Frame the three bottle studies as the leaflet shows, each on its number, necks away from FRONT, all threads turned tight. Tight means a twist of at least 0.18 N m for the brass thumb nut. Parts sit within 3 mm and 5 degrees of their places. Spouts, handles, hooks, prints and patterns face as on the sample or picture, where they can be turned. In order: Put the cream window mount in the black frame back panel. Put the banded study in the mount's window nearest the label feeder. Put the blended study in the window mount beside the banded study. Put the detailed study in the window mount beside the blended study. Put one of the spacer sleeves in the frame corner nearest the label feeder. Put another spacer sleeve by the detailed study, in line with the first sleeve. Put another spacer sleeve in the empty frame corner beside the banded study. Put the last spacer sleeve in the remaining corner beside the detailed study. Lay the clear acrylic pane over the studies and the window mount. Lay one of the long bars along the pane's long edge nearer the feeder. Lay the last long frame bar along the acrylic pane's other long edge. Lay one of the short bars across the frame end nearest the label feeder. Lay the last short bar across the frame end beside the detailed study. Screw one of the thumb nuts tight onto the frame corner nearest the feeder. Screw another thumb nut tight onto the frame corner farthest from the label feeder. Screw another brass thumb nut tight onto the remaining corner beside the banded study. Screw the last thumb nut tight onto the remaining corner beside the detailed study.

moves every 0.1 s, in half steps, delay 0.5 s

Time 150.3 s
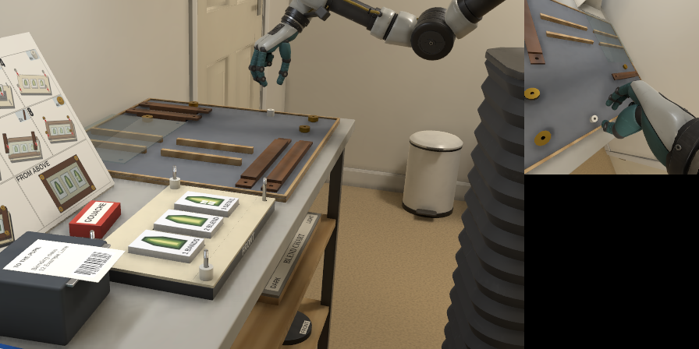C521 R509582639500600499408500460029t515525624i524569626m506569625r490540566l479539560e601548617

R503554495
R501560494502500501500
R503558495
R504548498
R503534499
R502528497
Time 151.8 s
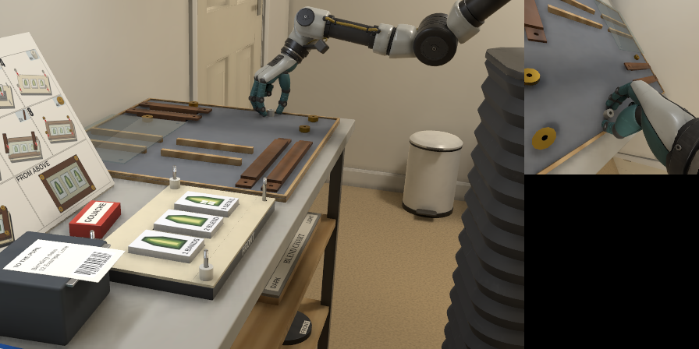C521 R510601639500600500408500460029t515525624i524569626m506569625r490540566l479539560e602550614

Rt500505500i500494500m500495500
Rt500504500i500493500m500495500
Rt500504500i500494500m500495500
Rt500504500i500493499m500495500
Rt500504500i500493499m500495500
Rt500501500i499498500m500499500
Rt501506498i499498499m500499499r500500499l500500499
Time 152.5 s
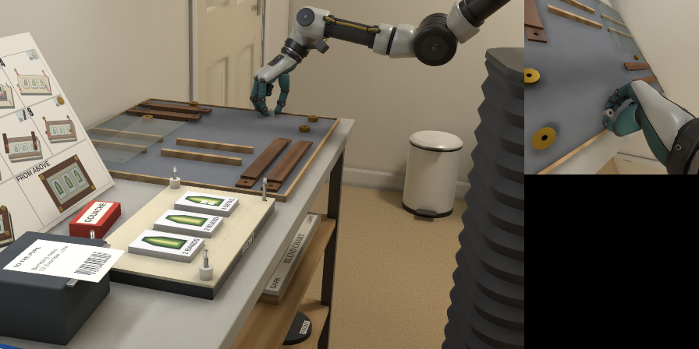C521 R510601639500600500408500460017t515530624i524562626m506563625r490540566l479539560e602550614

Rt501511497i498496498m500497498r500500497l500500497
Rt502513496i499494498m500495498
Ri499494498m500495498r500500497l501500497
Ri499493498m499494498r500500497l501501498
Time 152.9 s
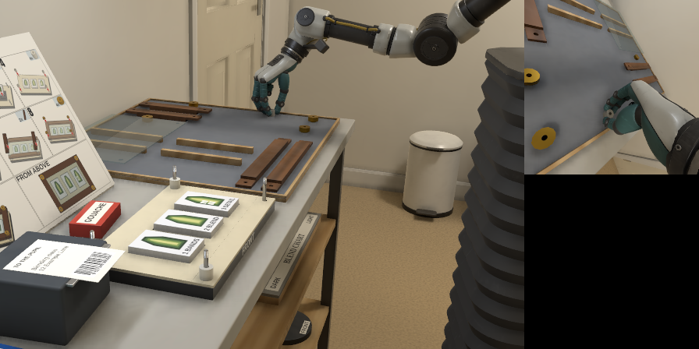C521 R510601639500600500408500460011t515531625i525556626m506558626r490540566l479539560e602550614

Rl501501498
Rr500500497l500500498
hold
Rr500501497l500500498
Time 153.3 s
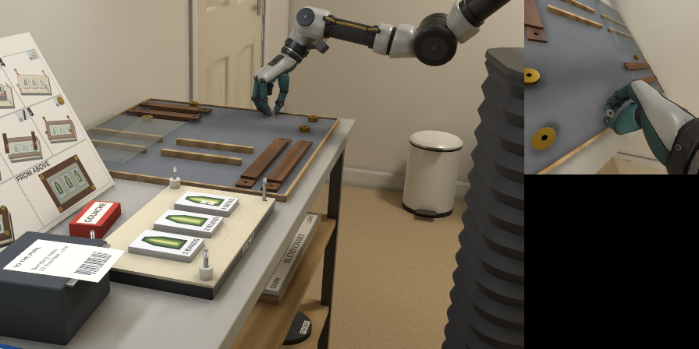C521 R510601639500600500408500460009t515534624i524557626m507559625r490540563l479539557e602550614

R501494498
R501478498l500501498
R501456498r499501498l500501498
R502432497
R503420495
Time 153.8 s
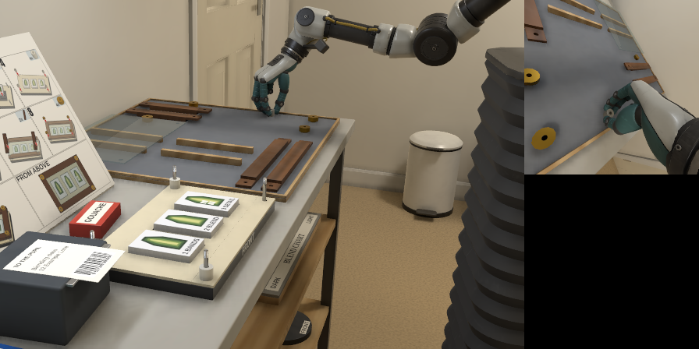C521 R510601639500600500408500460009t515534624i525557626m506558625r490540559l479540554e602550614

R503418488500498500500i498492497r500502499l500501499
R502428478500492500500
R501454452498482499500
R501478431498476499500
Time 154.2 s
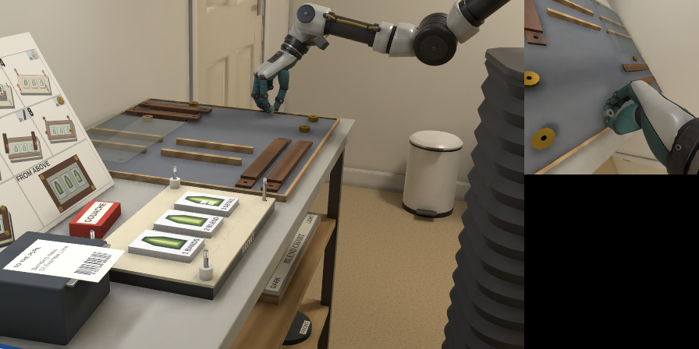C521 R510594638500600500408500460009t515534624i525557626m506558625r490541556l478541551e602550615

R502494434498478499500
R501496452499484502500
R503496476499490502500
hold
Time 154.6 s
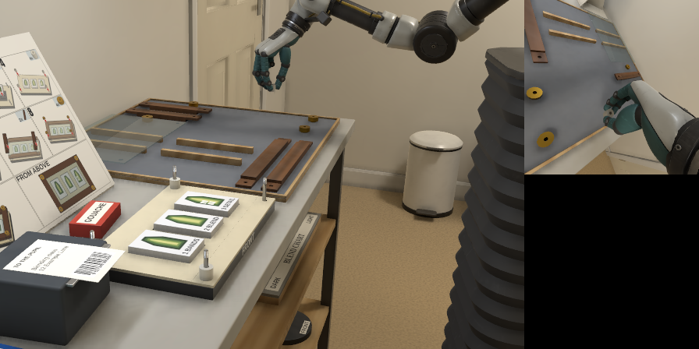C521 R510581634500600500411500455008t515534624i524556626m506558625r490543556l478542551e601549616

hold
hold
hold
B499502503
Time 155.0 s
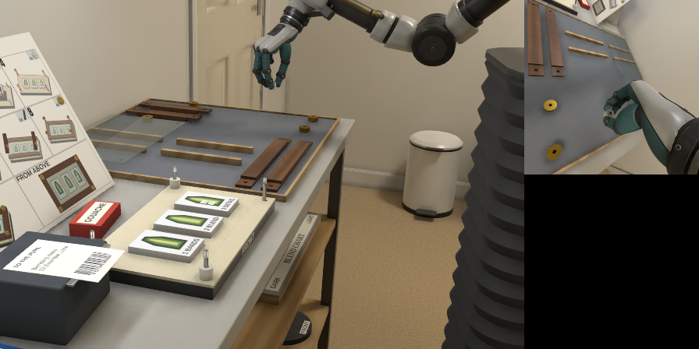C521 R509581625499600499416499446008t515534624i524556626m506558625r490543556l478542551e600551611

B497510514
B494521529
B490532544
R501494487 B486541556
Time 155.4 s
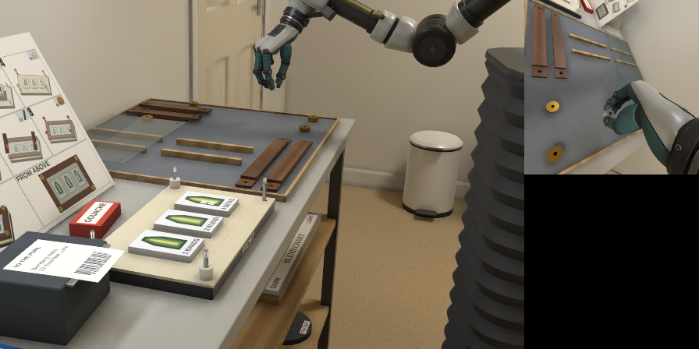C521 R510581624499600499417499444008t515534624i524556626m506558625r490543556l478542551e600551612

B483547566
B481552573
B480554578
B480554577
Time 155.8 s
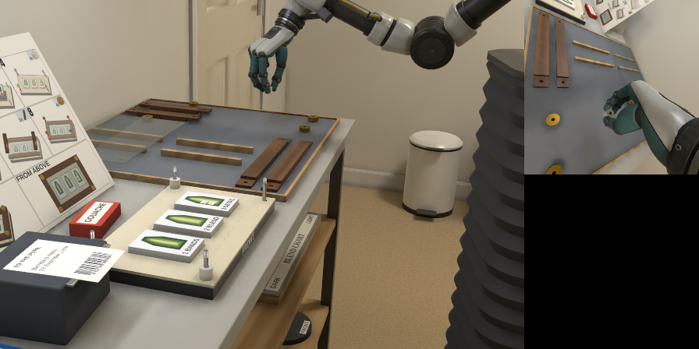C521 R505581608499600498421498439008t515534624i524556626m506558625r490543556l478542551e596551600

B481551574
B482547567
B485540556
B489531543
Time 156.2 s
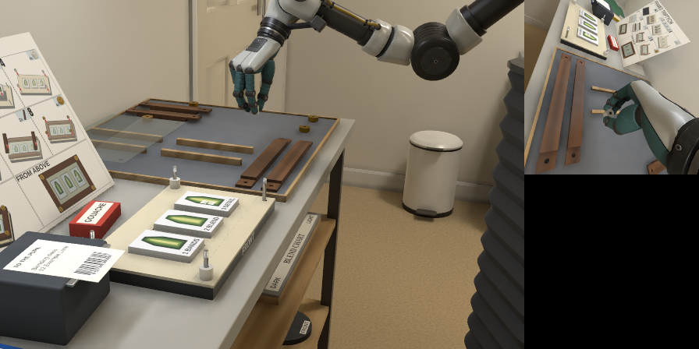C521 R499581556500600499435499424008t515534624i524556626m506558625r490543556l478542551e590551568

B494520529
B497509514
hold
hold
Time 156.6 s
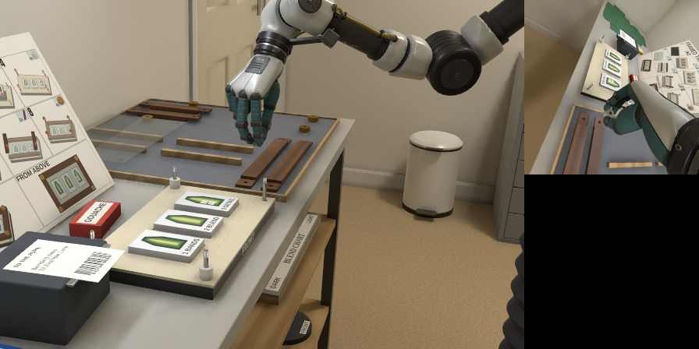C521 R503581507500600499451499413008t515534624i524556626m506558625r490543556l478542551e589551537

hold
hold
hold
hold
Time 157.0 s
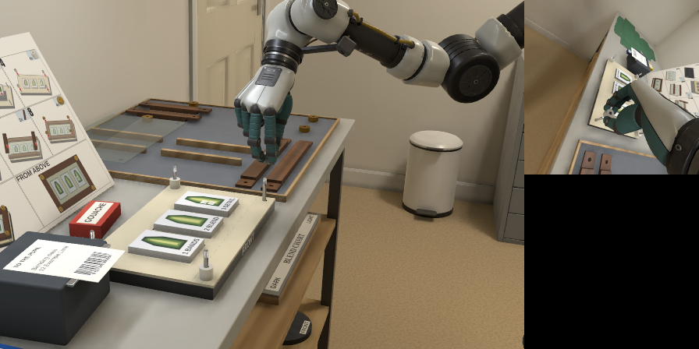C521 R505581494500600499455499410008t515534624i524556626m506558625r490543556l478542551e590550528

hold
hold
hold
hold
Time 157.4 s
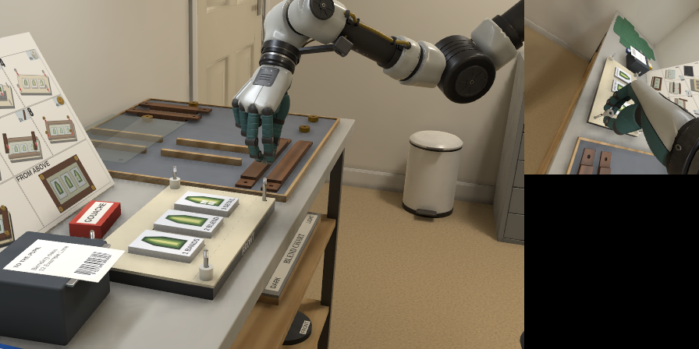C521 R505581494500600499455499411008t515534624i524556626m506558625r490543556l478542551e590551528

hold
hold
hold
hold
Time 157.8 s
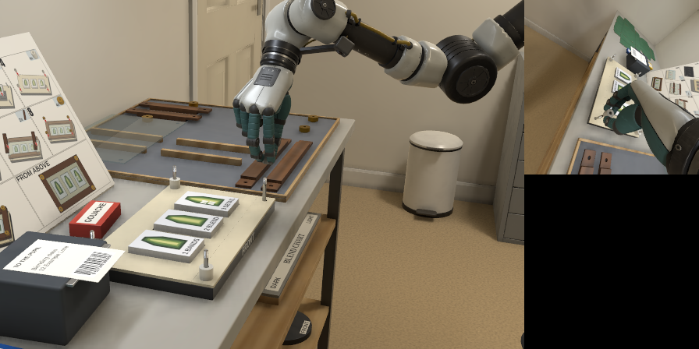C521 R505581494500600499455499411008t515534624i524556626m506558625r490543556l478542551e590551528

hold
R499508497
R498520496
R499526495
R499522497
R503512499
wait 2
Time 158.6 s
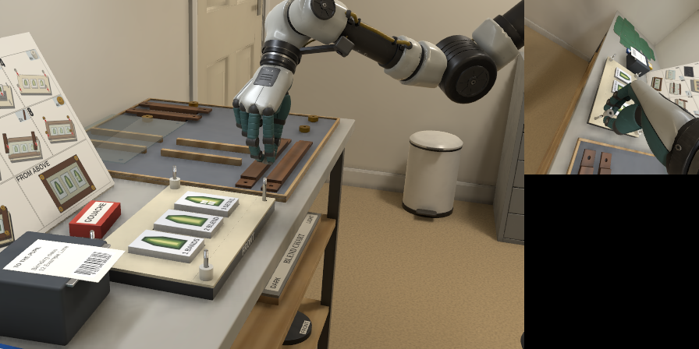C521 R505582494500600499455499411008t515534624i524556626m506558625r490543556l478542551e590551527

hold
hold
hold
hold
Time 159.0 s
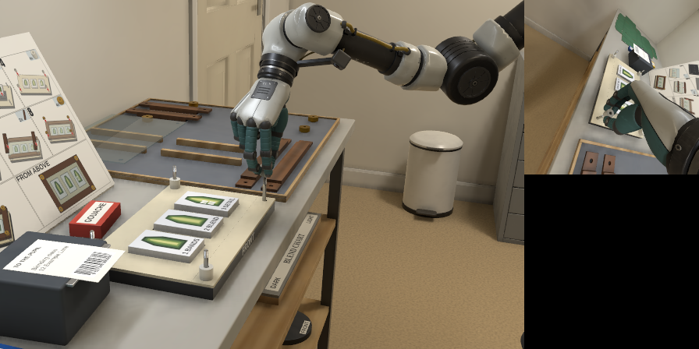C521 R505586494500600499455499411008t515534624i524556626m506558625r490543556l478542551e591551527

R501502498
R501506498497498501500
R501512498
R503512499
R504512498
R504510498
R503506499
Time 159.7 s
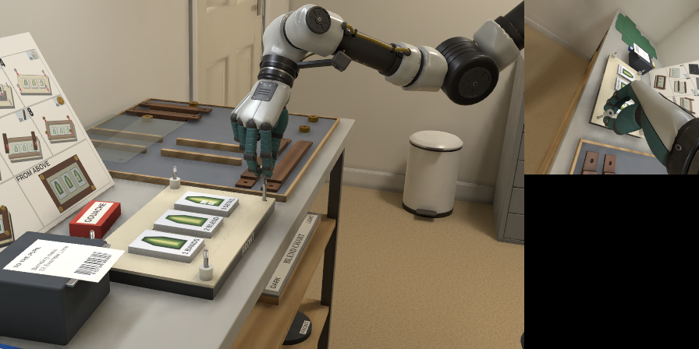C521 R504587494500600498456498410008t515534624i524556626m506558625r490543556l478542551e591551527

hold
hold
hold
hold
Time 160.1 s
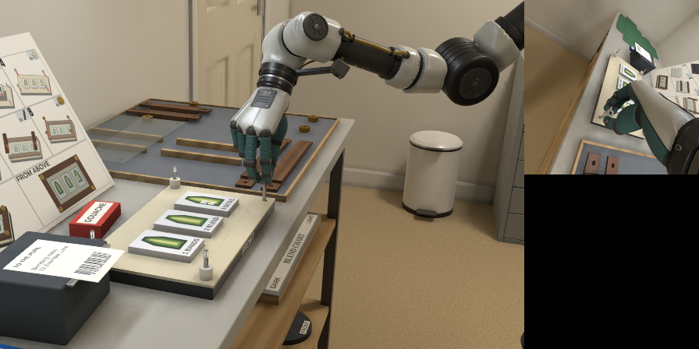C521 R504590494500600497456498410008t515534624i524556626m506558625r490543556l478542551e591551527

hold
Rt501511497i497492497
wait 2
R503510499
R503522499
R503530499
R503526499
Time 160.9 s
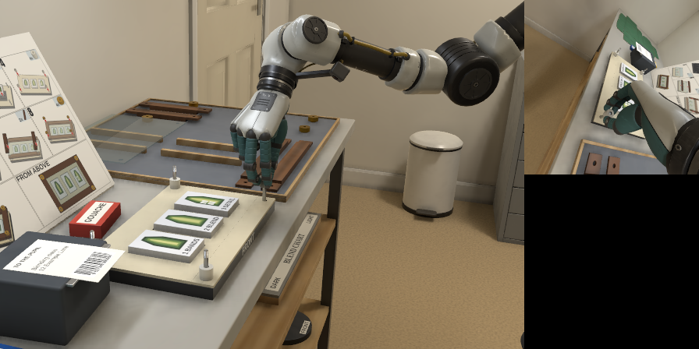C521 R504591494500600497456498410009t515533624i524556626m506558625r490543556l478542551e591551527

R504516498
hold
hold
R503496499
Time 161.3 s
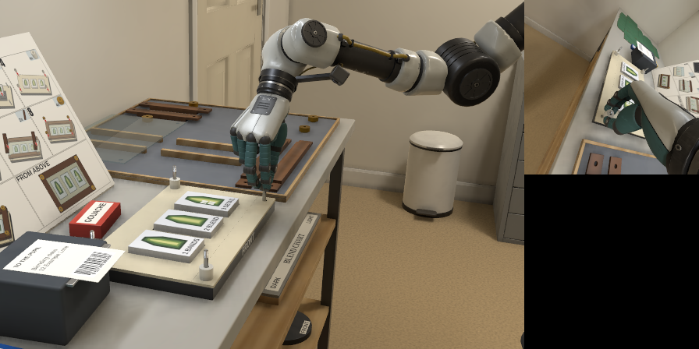C521 R504595494500600497456498410009t514533624i523556626m506558625r490543556l478542551e591552526

hold
Rt501506499i500496499m500498499
Rt501500500i500499500m500499500
Rt500498500i500502500m500502500
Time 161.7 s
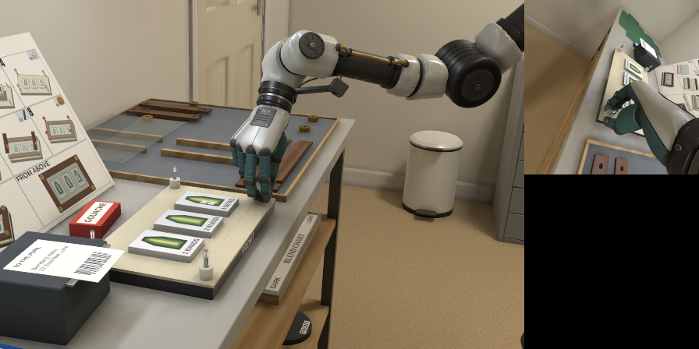C521 R504597494500600497456498410009t514533624i523556626m506558625r490543556l478542551e592552526

Rt500496500i500504500m500504500
Rt500490500i501514500m500512500r500499502l500499501
Ri500513500m500511500r500496503l501497503
Rt501496500i500508500m501507500r500499505l500499504
Rr500499504l500499503
Rr500502505l501499506
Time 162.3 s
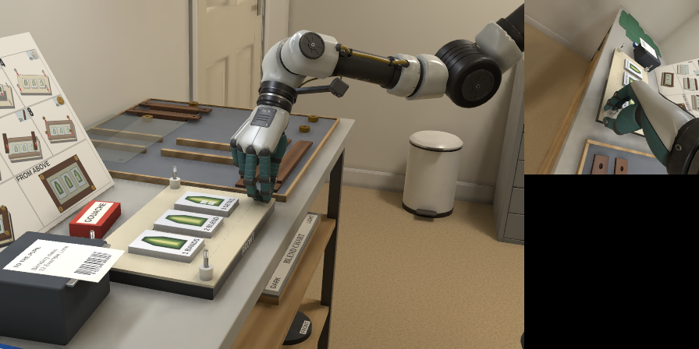C521 R504597494500600497456498410014t514531625i523559626m506560625r490543556l478542551e592552526

Rr500499505
Ri500499500r500499504
hold
R503484499r500500501
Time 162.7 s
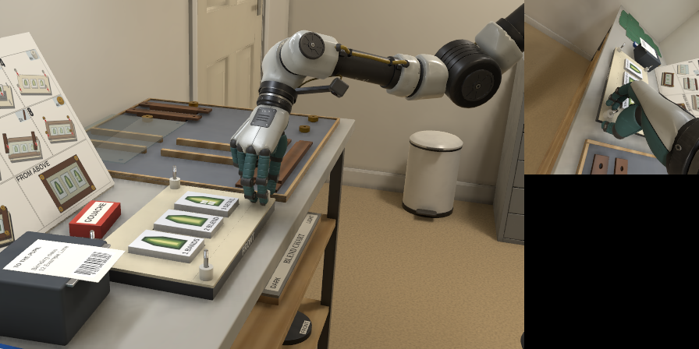C521 R504597494500600497456498410032t515523625i524570626m506570625r490541560l478540554e592552526

R503462499
R502438504502500501500
R504420514503496499500
R508428537506488497500
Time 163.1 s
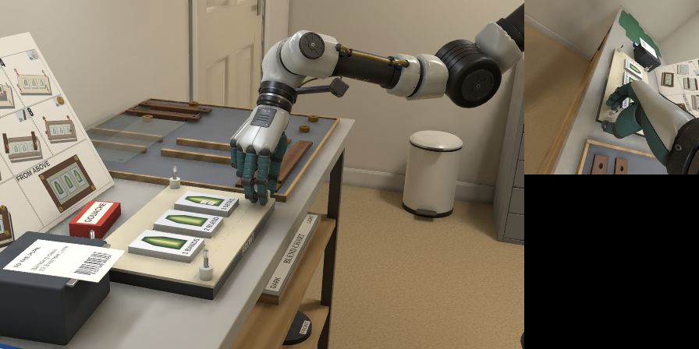C521 R504597494500600497456498410031t515524625i524570626m507570625r490540565l479539559e592552526

R514452571513478494500
R519478597516470493500
R520490612518464492500
R520492612520464493500
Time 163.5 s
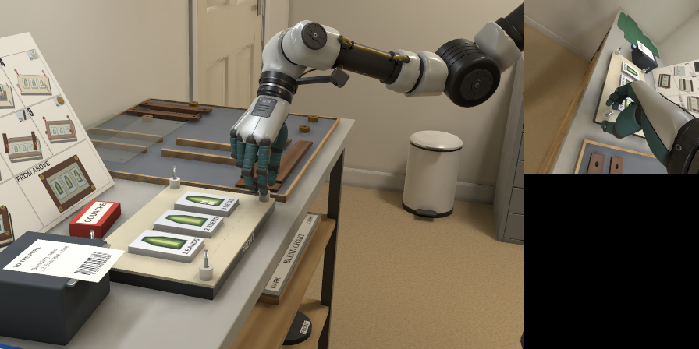C521 R504590494500600498456498410031t515524625i524569626m507570625r490540566l479539559e591551528

R522492608519464495500
R523492606521466496500
R524494609520466498500
R523494611522466499500
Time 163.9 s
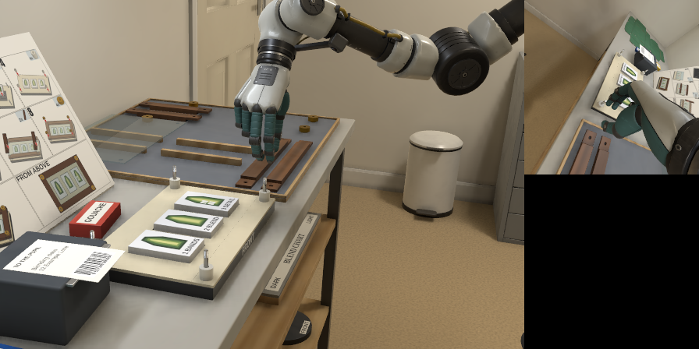C521 R507582512503600508474509404031t515524625i524569626m507570625r490540566l479539559e587546537

R525494612521464501500
R524494609521464501500
R526494610520464502500
R525494612521466503500
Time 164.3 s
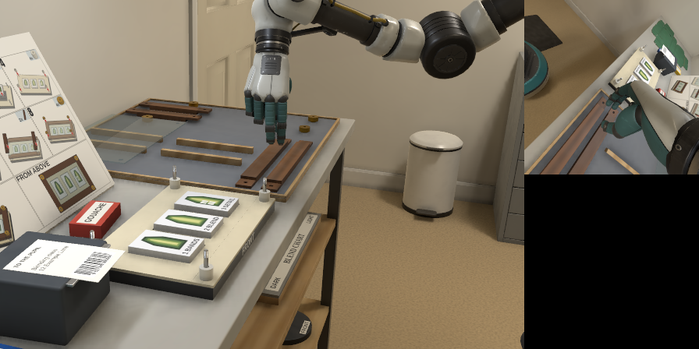C521 R511581534502597522498522403031t515524625i524569626m507570625r490540566l479539559e585541545

R526494610520466505500
R525494607519466507500
R524494602518468508500
R521494587515472506500
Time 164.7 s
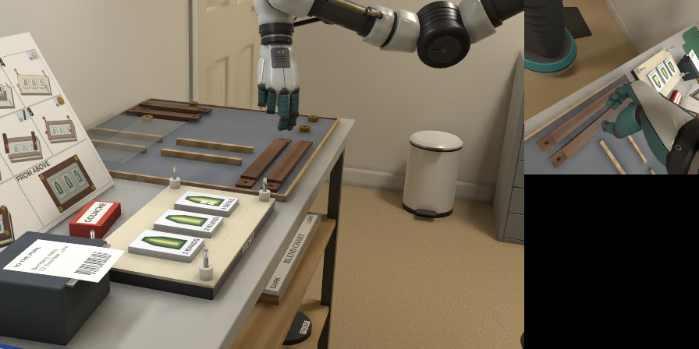C521 R514580554496594533518534408031t515524625i524569626m507570625r490540566l479539559e586538553

R516494563511480504500
R511494537508488502500
hold
R503496502
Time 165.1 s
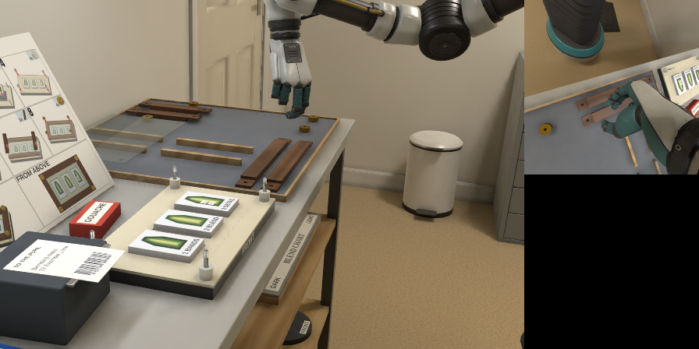C521 R518580576483589543537546419031t515524625i524569626m507570625r490540566l479539559e592536564

hold
hold
hold
R504496498 B501495504
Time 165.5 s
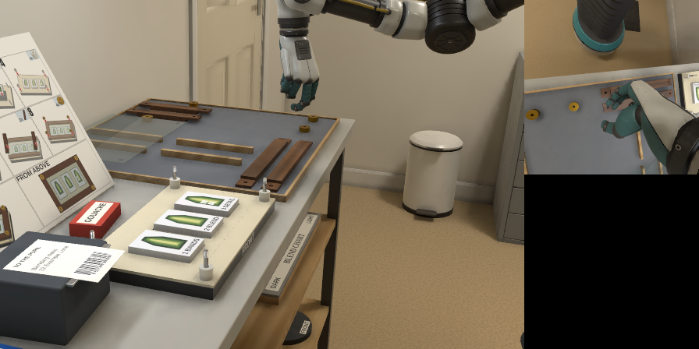C521 R520579588475585547545553428031t515524625i524569626m507570625r490540566l479539559e595535569

B503487512
B505476521
B507467529
B509459536
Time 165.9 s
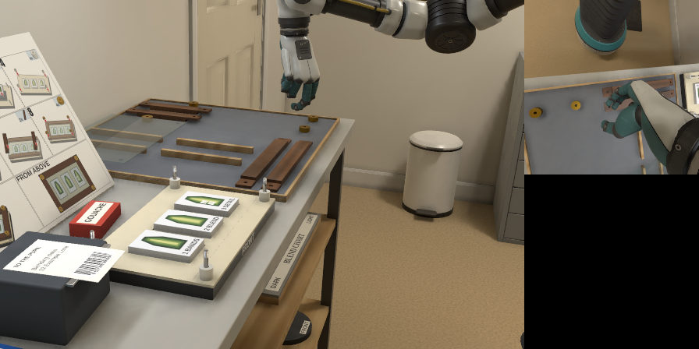C521 R520579588475585547545553428031t515524625i524569626m507570625r490540566l479539559e595535569

B510453542
B511449546
B512447549
B513446549
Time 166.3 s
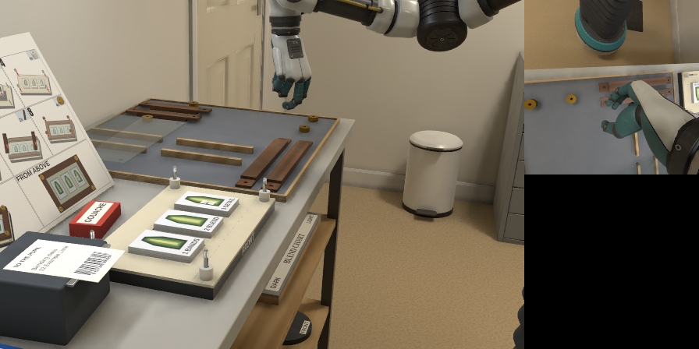C521 R511579587473585545549553430031t515524625i524569626m507570625r490540566l479539559e585535572

B512448547
B511452544
B510456540
B508463533
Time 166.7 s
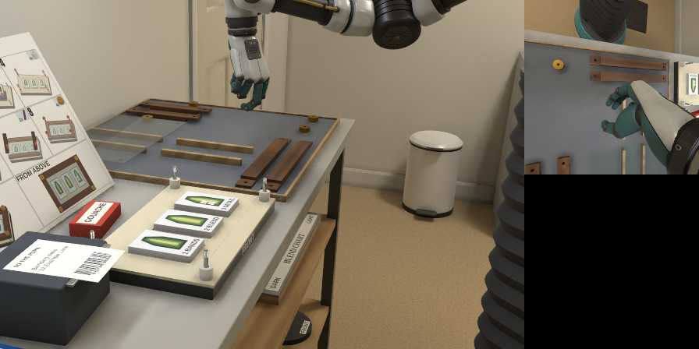C521 R486579583467585541557553437031t515524625i524569626m507570625r490540566l479539559e563535577

B506471526
B504481518
B502491508
hold
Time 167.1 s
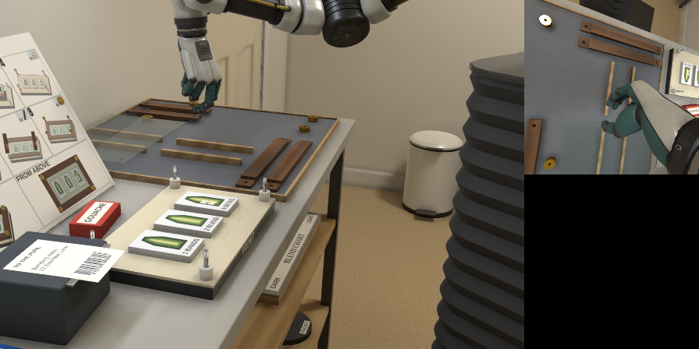C521 R462580575463585537565553445031t515524625i524569626m507570625r490540566l479539559e539535579

hold
hold
hold
hold
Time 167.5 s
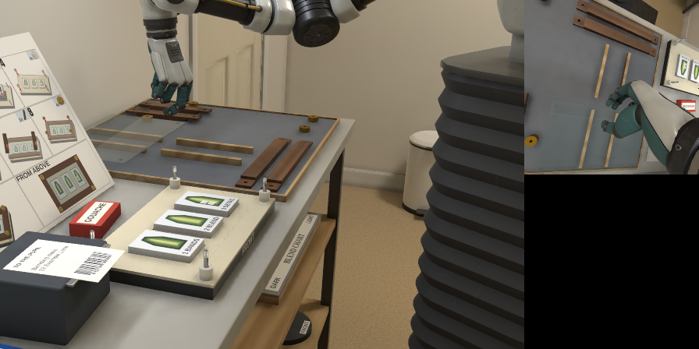C521 R452580571461585535568553448031t515524625i524569626m507570625r490540566l479539559e529535580

hold
hold
hold
hold
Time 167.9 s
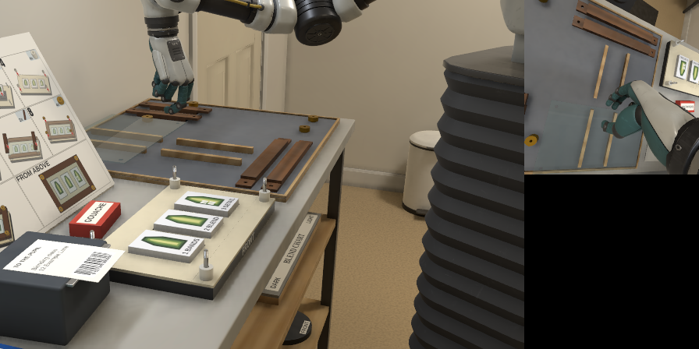C521 R453579571460585535567553448031t515524625i524569626m507570625r490540566l479539559e529535579

hold
hold
hold
hold
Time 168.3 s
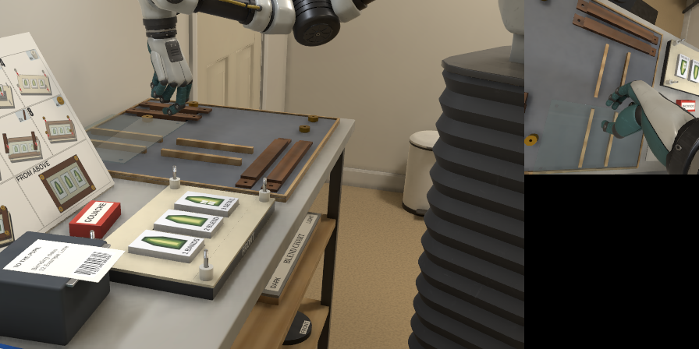C521 R452579571461585535568553448031t515524625i524569626m507570625r490540566l479539559e529535579

R502514501
R499532502
R496554502
R494560503499500502500
R496560502
R499548502
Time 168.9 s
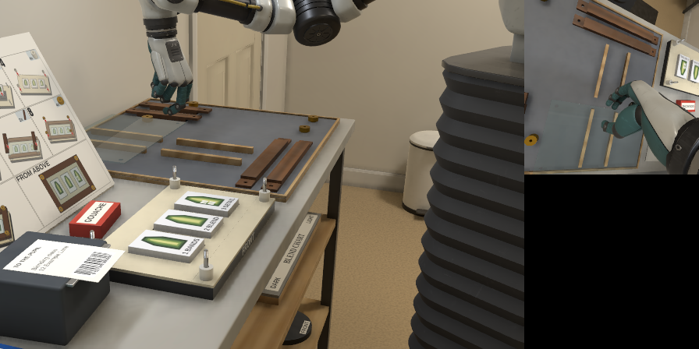C521 R452580571461585535567553448031t515524625i524569626m507570625r490540566l479539559e529535579

R502534501
R503522499
hold
R503500499
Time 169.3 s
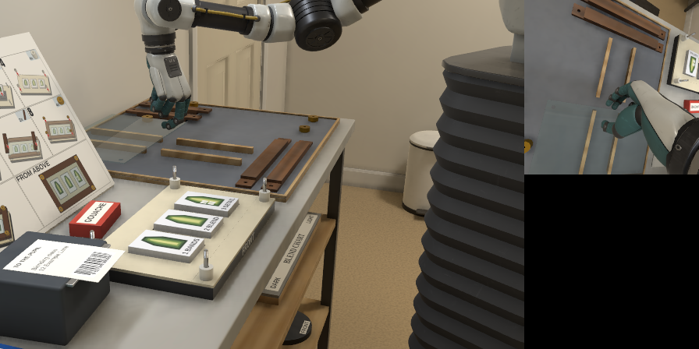C521 R451592572460585535567553448031t515524625i524569626m507570625r490540566l479539559e529538574

hold
hold
hold
hold
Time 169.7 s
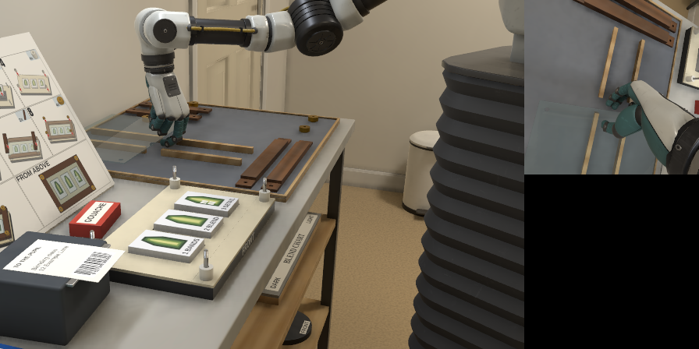C521 R450598572460585535567553448031t515524625i524569626m507570625r490540566l479539559e529539571

hold
hold
hold
R504494500
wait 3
R505496499
R505498499
R504500500
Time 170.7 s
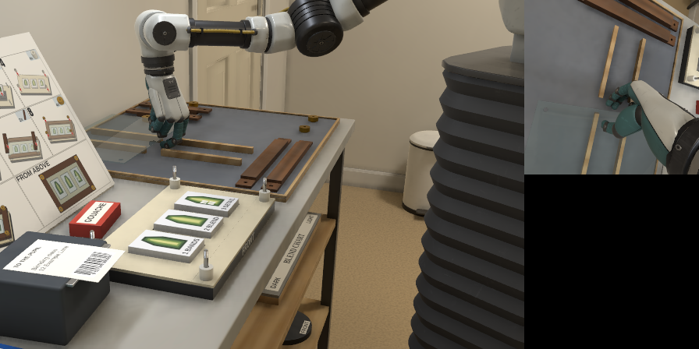C521 R450598572460585535567553448031t515524625i524569626m507570625r490540566l479539559e529539571

R503502499
R503502499
R505502499
R504496500i500501500
Ri500502499
hold
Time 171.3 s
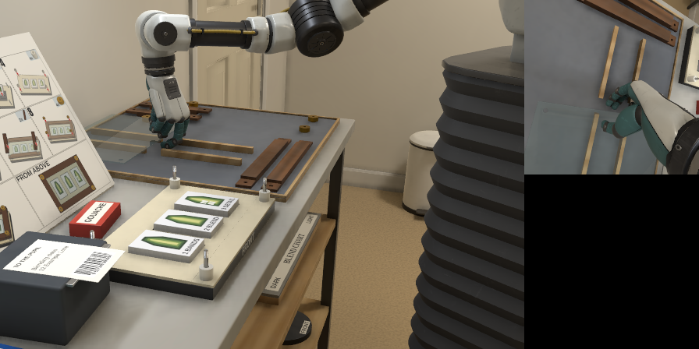C521 R450598572460585535567553448031t515524625i524569626m507570625r490540566l479539559e529539571

Ri500501500
hold
hold
R497496501500502500500
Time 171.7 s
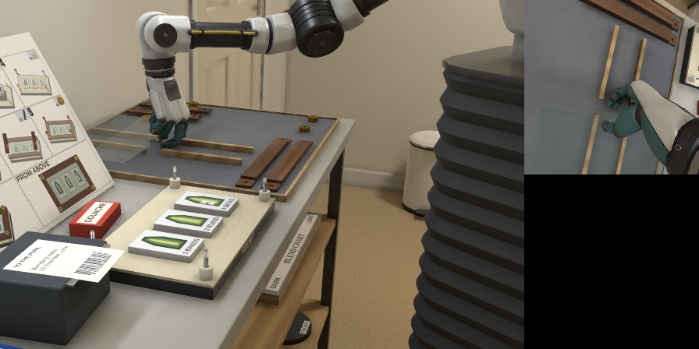C521 R450599572460585535567553448030t515524625i524568626m507569625r490540566l479539559e529539571

R492496502
R489496503
R489496503
R492496502
R494496503
hold
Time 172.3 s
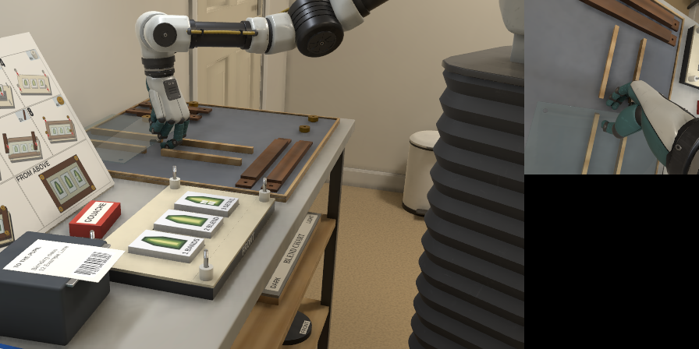C521 R449599572461585535567552447031t515524625i524569625m507570625r490540566l479539559e528538569

hold
Rm500499500
hold
hold
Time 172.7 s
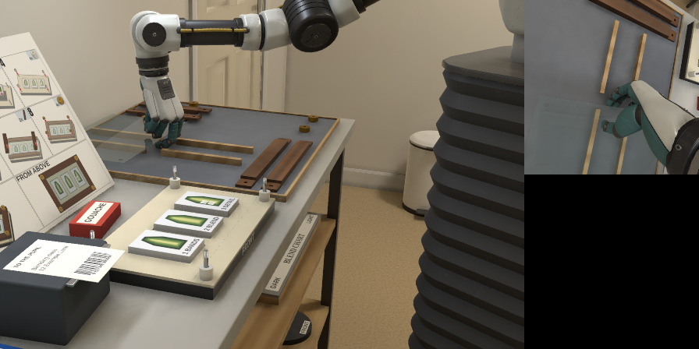C521 R447599572461585535567552447031t515524625i524569625m507570625r490540566l479539559e525535565

R504490500503498511500m499500500
R507486500504496521500
R511482502505496526500
R512482500504494528500
R510484499503488527500
R508488498504478525500
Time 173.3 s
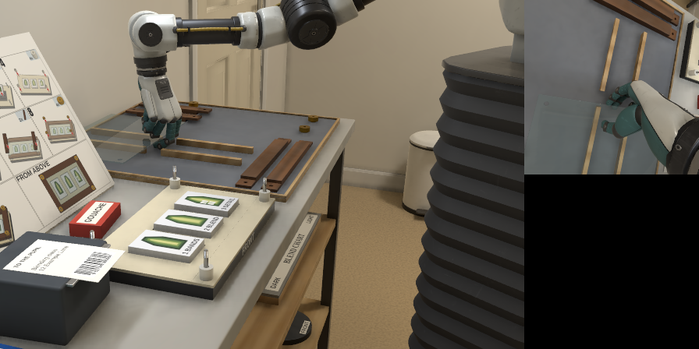C521 R446598573459584535566554448031t515524625i524570625m506570625r490540566l479539559e526536566

R507490500503472523500m501499499
R504492500503470523500m501498499
R503492502503470523500
R503492502504470521500
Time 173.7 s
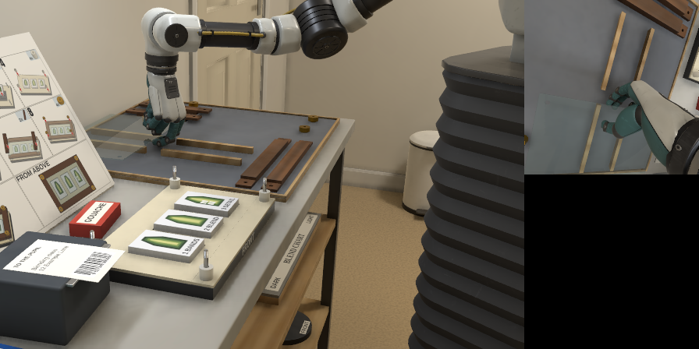C521 R447596573443574535557567453031t515524625i524570625m506570626r490540566l479539559e535542582

R503492502504470521500
R503492502504472521500
R504494500504472521500
R504494500503476518500
